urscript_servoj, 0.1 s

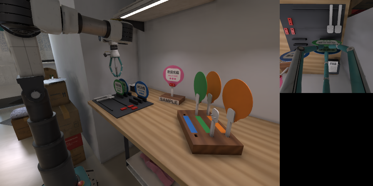R joints 84 3 -87 88 82 -93 25, 552 148 1023, 2 -1 -100, 51 86 0, 20, tips 0 -17 200, 14 8 199, -14 8 199. Torso joints 452. Base. Camera 5 -786 1209, 61 73 -31, 76 -65 -4
servoj([1.4639, 0.0559, -1.5115, 1.5275, 1.4283, -1.6259, 0.4284])
rq_move(226)
set_thumb([0.000, -0.017, 0.200])
set_index([0.014, 0.008, 0.199])
set_middle([-0.014, 0.008, 0.199])
set_torso([0.452])
set_base([0.000, 0.000, 0.0000])

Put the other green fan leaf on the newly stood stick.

servoj([1.4573, 0.0530, -1.5109, 1.5212, 1.4231, -1.6154, 0.4274])
set_thumb([0.000, -0.016, 0.200])
set_middle([-0.014, 0.009, 0.200])
set_base([0.000, 0.000, 0.0001])
